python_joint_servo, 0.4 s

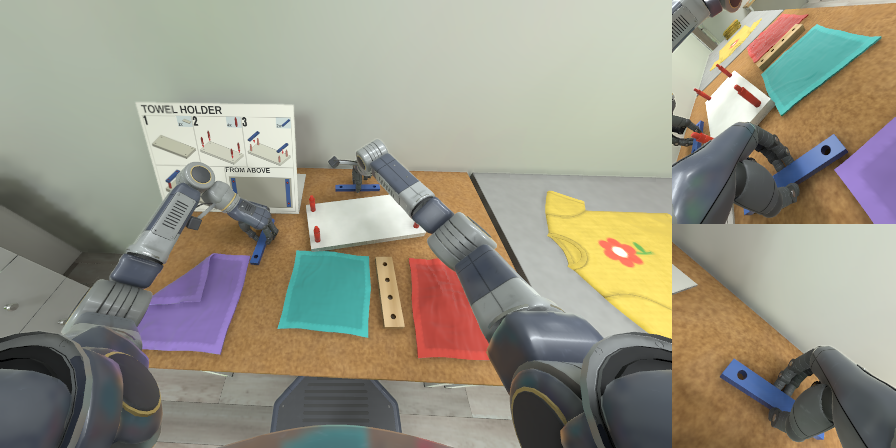R joints 3 66 -55 37 30 -57 31, 728 -78 816, 1 0 -100, 100 2 1, 20, tips 15 29 124, 24 63 126, 6 63 125, -10 40 63, -21 40 57. L joints 47 56 -63 69 86 -95 -82, 493 223 816, 0 0 -100, 12 99 0, 20, tips 15 -29 124, 23 -64 126, 6 -64 125, -9 -41 62, -21 -40 56. Torso joints 521. Base. Head 0 52. Camera 109 1 1375, 62 0 -79, 0 -100 0
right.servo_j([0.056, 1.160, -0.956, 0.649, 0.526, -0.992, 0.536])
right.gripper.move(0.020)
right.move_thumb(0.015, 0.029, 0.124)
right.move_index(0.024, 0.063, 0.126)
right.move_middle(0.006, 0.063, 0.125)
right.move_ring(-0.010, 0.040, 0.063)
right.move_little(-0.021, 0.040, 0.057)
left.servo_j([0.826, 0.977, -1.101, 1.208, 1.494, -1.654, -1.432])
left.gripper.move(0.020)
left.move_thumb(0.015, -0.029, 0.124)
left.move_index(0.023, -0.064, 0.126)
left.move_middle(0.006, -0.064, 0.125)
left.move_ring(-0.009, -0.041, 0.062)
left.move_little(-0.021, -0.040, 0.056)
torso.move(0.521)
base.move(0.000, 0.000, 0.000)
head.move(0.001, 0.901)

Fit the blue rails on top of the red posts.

right.servo_j([0.068, 1.179, -0.945, 0.689, 0.530, -1.043, 0.533])
right.gripper.move(0.005)
right.move_thumb(0.017, 0.045, 0.120)
right.move_index(0.023, 0.055, 0.124)
right.move_middle(0.006, 0.056, 0.123)
right.move_ring(-0.010, 0.041, 0.060)
right.move_little(-0.021, 0.040, 0.055)
left.servo_j([0.826, 1.001, -1.080, 1.236, 1.509, -1.684, -1.395])
left.gripper.move(0.005)
left.move_thumb(0.016, -0.046, 0.119)
left.move_index(0.022, -0.056, 0.124)
left.move_middle(0.006, -0.054, 0.122)
left.move_ring(-0.010, -0.042, 0.061)
left.move_little(-0.021, -0.041, 0.054)
